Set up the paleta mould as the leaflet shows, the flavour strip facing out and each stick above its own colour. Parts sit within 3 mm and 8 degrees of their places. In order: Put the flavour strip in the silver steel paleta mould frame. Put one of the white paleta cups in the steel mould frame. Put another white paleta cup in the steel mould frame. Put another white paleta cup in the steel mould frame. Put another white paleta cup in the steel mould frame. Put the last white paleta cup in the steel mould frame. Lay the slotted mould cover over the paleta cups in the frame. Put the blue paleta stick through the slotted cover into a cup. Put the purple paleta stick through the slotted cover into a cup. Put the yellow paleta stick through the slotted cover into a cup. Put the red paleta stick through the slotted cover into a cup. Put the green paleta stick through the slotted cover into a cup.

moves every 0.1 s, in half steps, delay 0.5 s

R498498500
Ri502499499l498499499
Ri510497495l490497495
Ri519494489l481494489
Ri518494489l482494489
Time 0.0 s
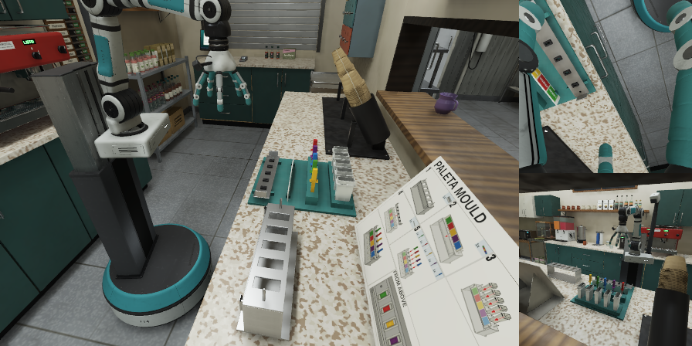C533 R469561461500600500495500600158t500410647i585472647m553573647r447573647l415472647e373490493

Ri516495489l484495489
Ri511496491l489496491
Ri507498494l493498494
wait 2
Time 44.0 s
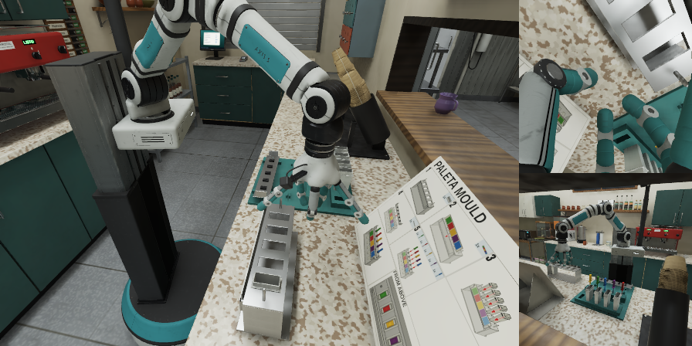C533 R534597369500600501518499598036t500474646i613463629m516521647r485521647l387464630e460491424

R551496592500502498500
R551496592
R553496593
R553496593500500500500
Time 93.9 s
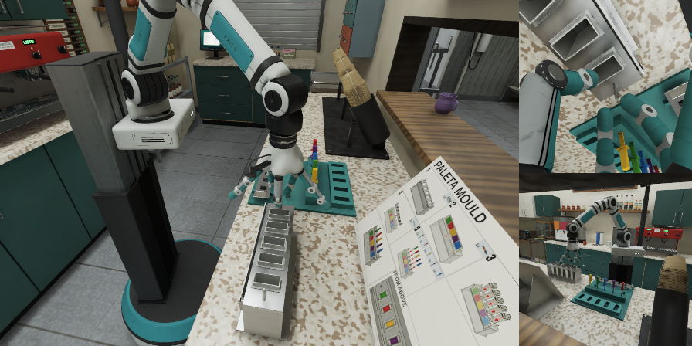C533 R513597375500600504516496599033t500475646i612464630m515519647r485520647l388463630e447480428

Ri504499496
Rt500497499
hold
R498500512t500509499i503499497m499497499r502497499
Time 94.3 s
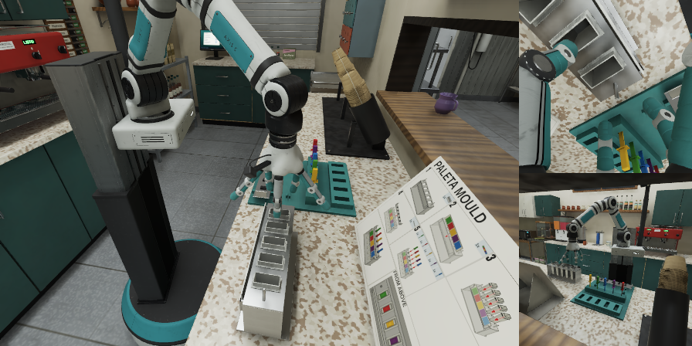C533 R513597375500600504516496599124t500426652i609464632m540555652r460555652l389464631e447480428

R496506532t500512500m496494500r504494500
R494512560t500511500m495492500r506492500
R491516586t500508500m494492500r506492500
R491520600498500500500t500506500m494492500r506492500
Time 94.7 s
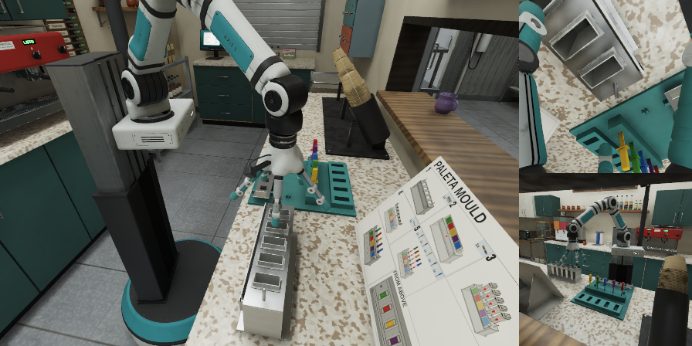C533 R513597375500600504516496599158t500410647i610465632m552573647r447573647l389464631e447480428

R490522604t500505499m494492499r506492499
R490524604t500504499m494492499r506492499
R490524604500500500500t500505500m494491500r506492500
R490524604t500507500m494491500r506491500
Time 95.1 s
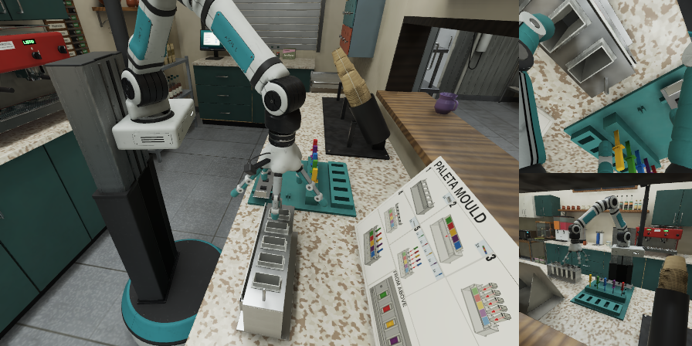C533 R513600384500600503517497599144t500422647i610465632m547565647r452565647l389464631e446477433

R490522602500500500500t500508500m493491500r507491500
R490522602t500508500m493491500r507491500
R490524602500502500500t500507500m493491500r507491500
R490524602t500507500m493490500r507491500
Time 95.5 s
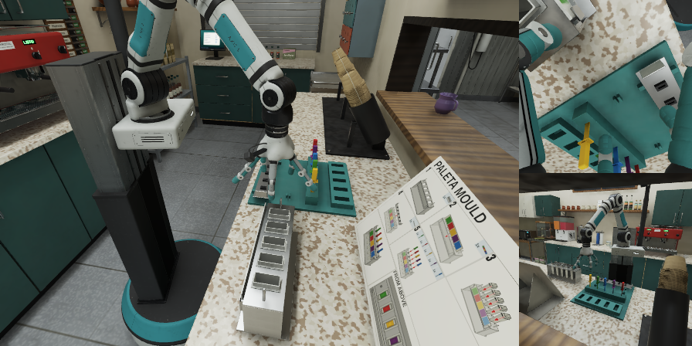C533 R511605408500600502517498599122t500429646i610465632m540555646r460555646l389464631e445473443

R490522602500500500500t500508500m493490497r507490497
R490524592t500509500m493490492r507490492
R492530572t500510500m494491489r506491490
R494532548500500500500t500510497m494492489r506492489
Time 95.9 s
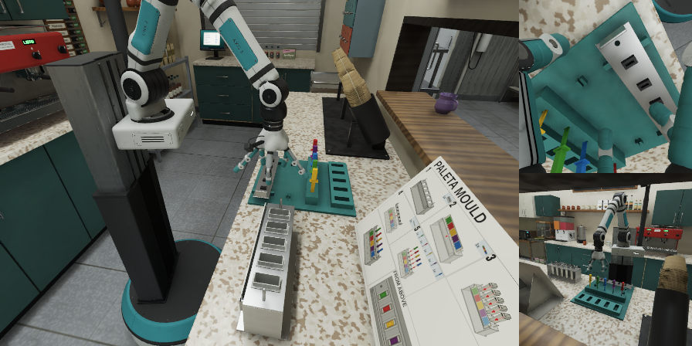C533 R510611431500600501517499599098t500439646i610465632m532544647r468544647l389464631e445472451

R496528522t500511493m494492493r506492493
R497520504t500511490m494492497r506492496
R498508498t500510489r506491499
Rt500510493m497496500r503496500
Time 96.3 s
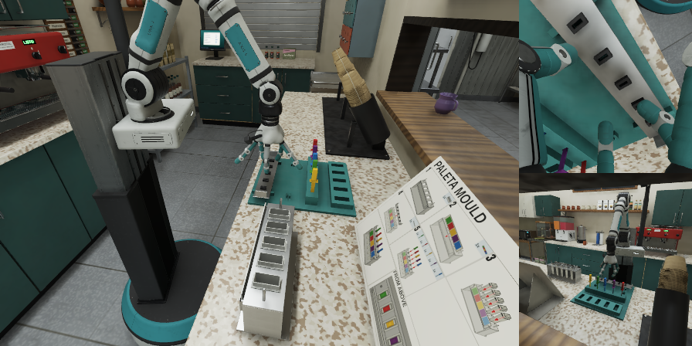C533 R508616452500600500517500598070t500449647i610464632m523531641r477532641l389464631e448472459

Rt500509497m497496500r503496500
Rt500508499
Rt500506500
Rt500505500
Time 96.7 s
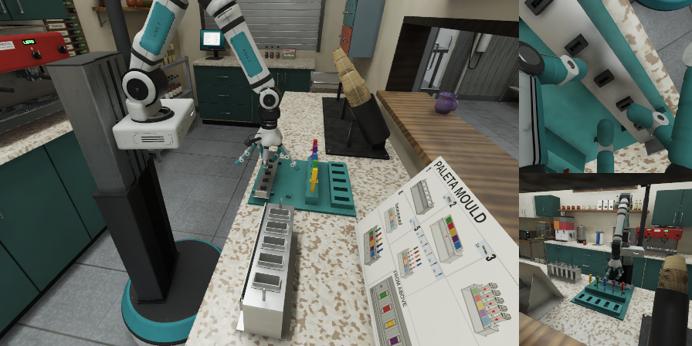C533 R508622457499600500517501598044t500464638i610464632m516522633r484522633l389464631e452475460

R499498496t500503499m499499499r501499499l499500499
Rt500502500i504499496m500501500r500501500l498499498
Rm500501500r500501500
Rr499500500
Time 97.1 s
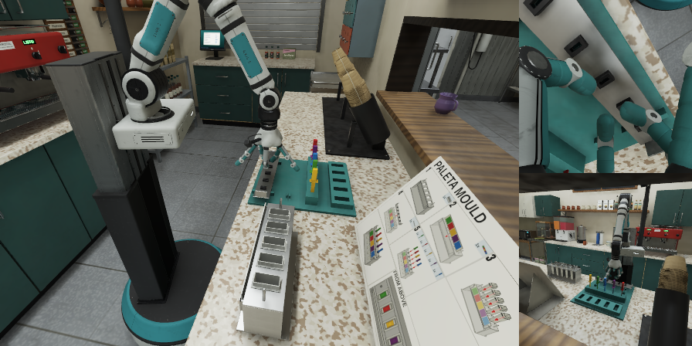C533 R508622457500600500517500598029t500475633i610464632m513517633r487517633l389464631e452474460

Rl499500499
R498502500
R498516500
R498530502500502498500m500499500
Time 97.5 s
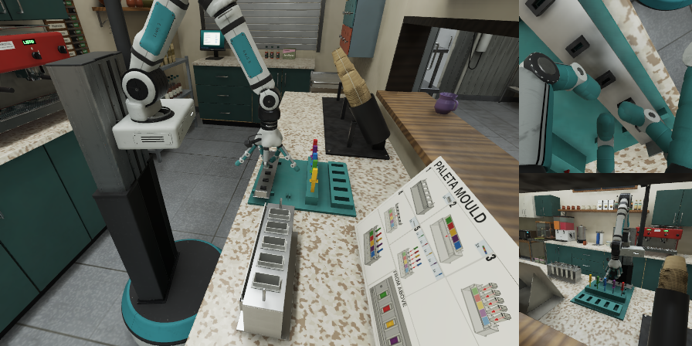C533 R508622456500600500517500598026t500479633i610464632m512517632r488517632l389464631e452474460

R498538502l498499498
R498538500
R498532500
R496522499l499500499
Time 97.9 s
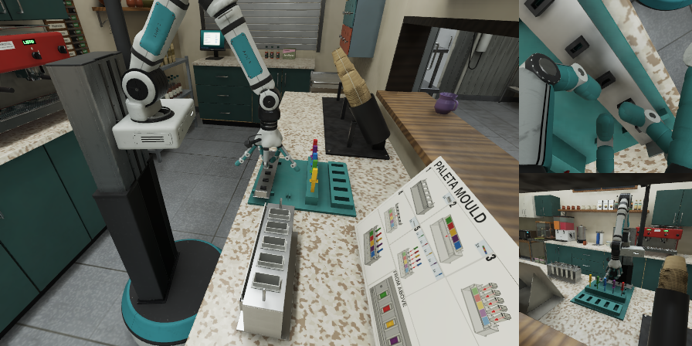C533 R508624456500600500517500598026t500479633i610464631m512518632r487517632l389464631e453475460

hold
R496502497t500499500
hold
Rt500503500i502499498m498497500r502498500
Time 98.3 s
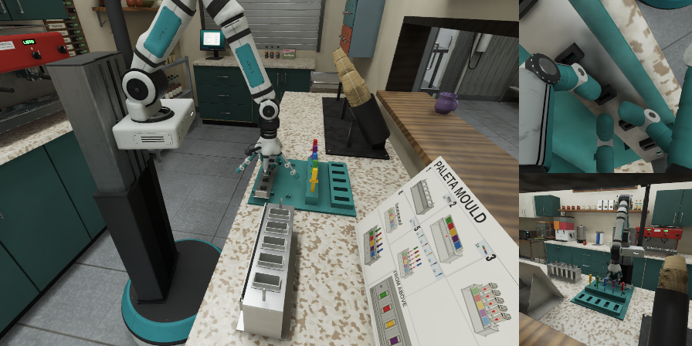C533 R508632457500600500518500598026t500479633i611464631m512517632r487517632l387463629e459480459

Rt500504501m497496500r503497500
Rm497496500r503497500
Rt500504500m497496500r503496500
Rt500504500m497496500r503496500
Rt500500501m499498500r503496500
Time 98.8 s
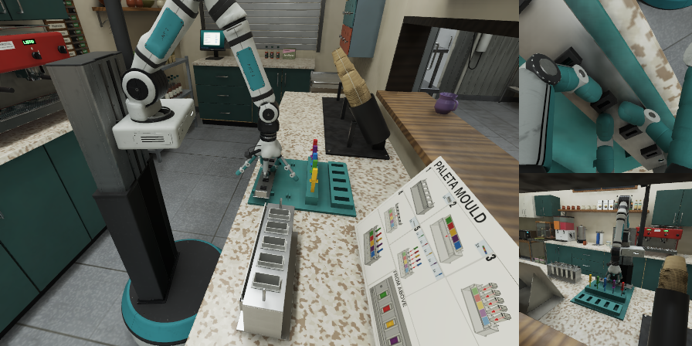C533 R508633457500600499518500598025t500481631i611464631m512517632r487517632l389464631e460480459

Rt500500499m500499500r500500499
Rt500507495i500500499m497495496r503495496l501500500
Rt500513490i498501502m493490491r506491491l503501502
Rt500516486i495501504m491487487r508488488l505502504
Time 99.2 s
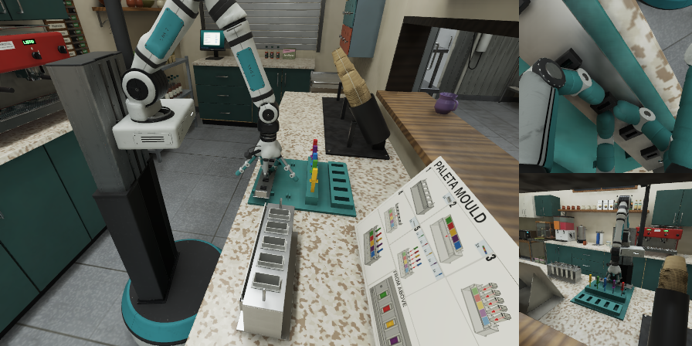C533 R508633457500600500518500598015t500485632i611464631m509512632r491513632l389464631e460480459

Ri494502505l505502504
Rt500516487i494502505m492486488r507487489l503501503
Ri494502504m493486488l502500501
hold
Rl502501501
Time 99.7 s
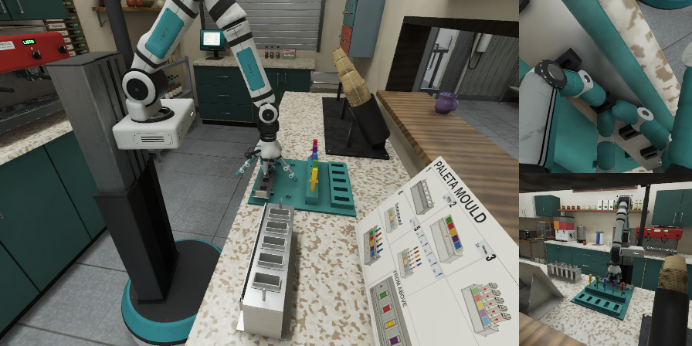C533 R508633457500600500518500598012t500487632i608465634m507512632r493512632l394465635e460480459

R498486498i495502503r506486489l504502503
R498466498i494502504l505502503
R500438488
R499412469
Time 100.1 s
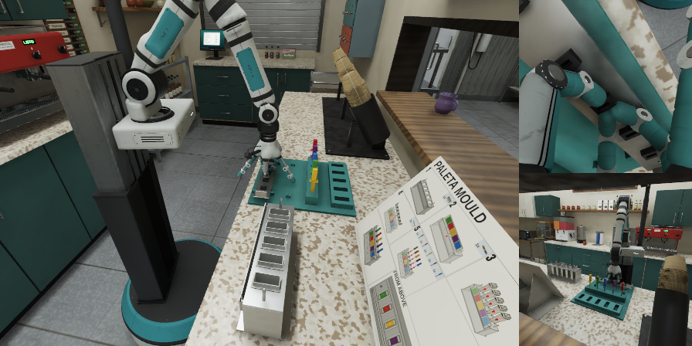C533 R508633457500600500518500598011t500487632i601467639m507512632r493512632l400467640e460480459

R499412445m494485487l502501501
R500432421l503501501
R502452405
R502466397t500515487m494484487r505485488l503501501
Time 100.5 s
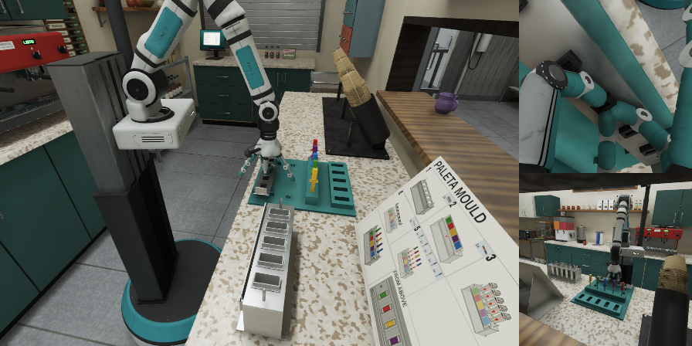C533 R508629456500600500518500598011t500487632i595469643m507512633r493512632l404469642e455476459

R501474392500500502500l503501501
R501476391
R501476392
R498476394
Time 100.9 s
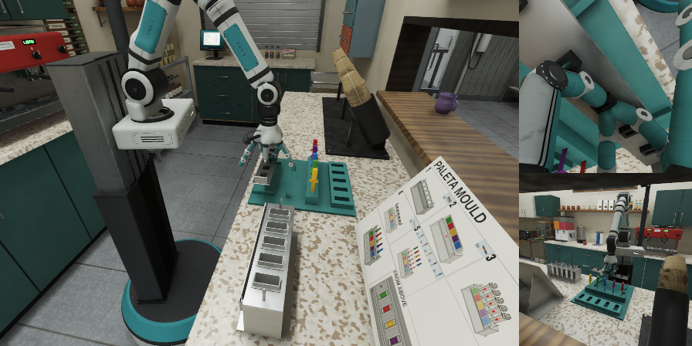C533 R508612443501600500518500598011t500487632i594470644m507512633r493512632l408470644e444471454

R499476392
R501474392
R500476394
R500476394m495484486r504485488
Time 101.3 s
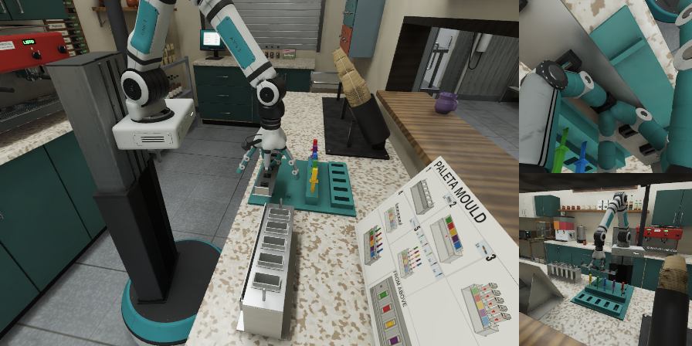C533 R508607419500600501518499598011t500487632i594470644m507512633r493512632l411471645e443472445

R500476394
R500474394
R500474396
R500474396
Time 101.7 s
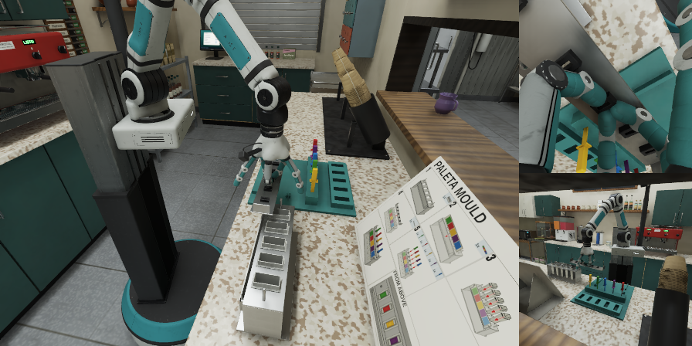C533 R508602395500600501518499598011t500487632i594470644m506512633r493512632l411471645e443474436

R498480404
R498492420
R499504445m496483486r503484488
R500514476
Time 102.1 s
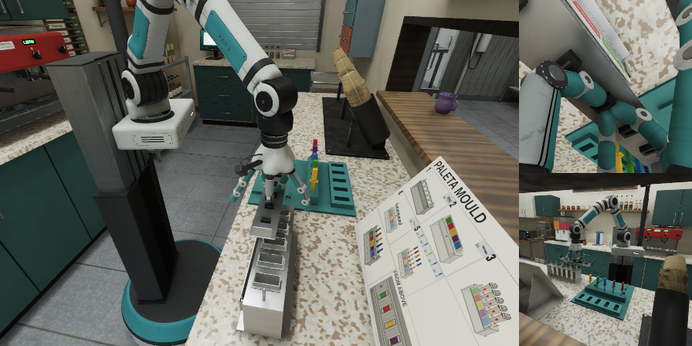C533 R509598372500600501518499598011t500487632i594470644m506512633r493512632l411471645e445480426

R499514496
R498504502
hold
hold
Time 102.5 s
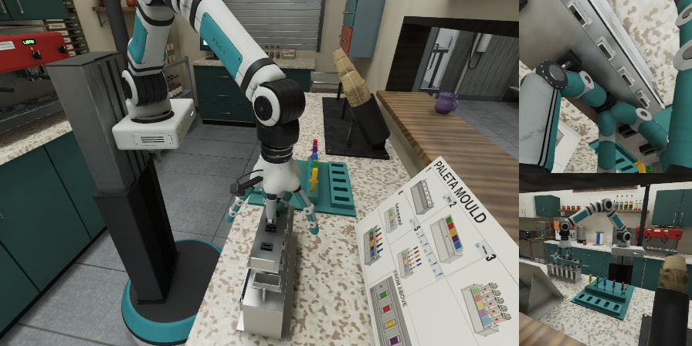C533 R509596352500600501518499598011t500487632i594470644m506512633r493512632l411471645e448487417

hold
R497496504
R497496506
R497494506
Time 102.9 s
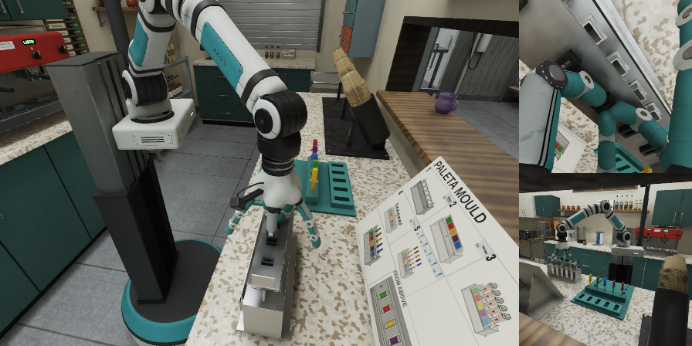C533 R509598350500600500518500598011t500487632i594470644m507512633r493512632l411471645e448488416

Rm497483487r502484489
hold
hold
R498506502504500499500
R498516502507498497500
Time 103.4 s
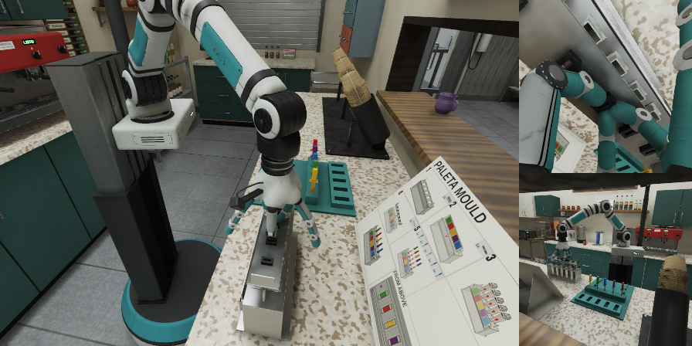C533 R509598350500600500518500598011t500487632i594470644m507512633r493512632l411471645e448488416

R498518502505498497500
R498512502
Rm498483486r501484489
R498498502
hold
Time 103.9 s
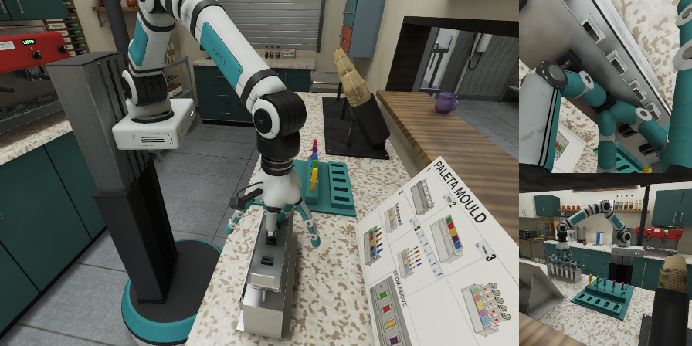C533 R509600350500600502518498598011t500487632i594470644m507512633r493512633l411471645e449489415

hold
R498498502
R498504502500500498500
R498512502
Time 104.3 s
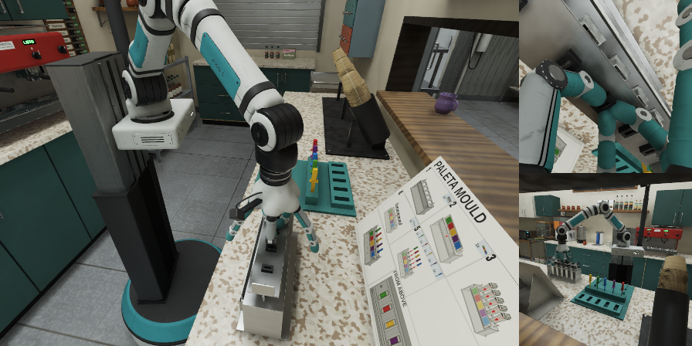C533 R509603350501600504517496598011t500487633i594470644m507512633r493512633l411471645e449490414

R498516502
R498516502m499482486r500484489
R497512504
R497506504
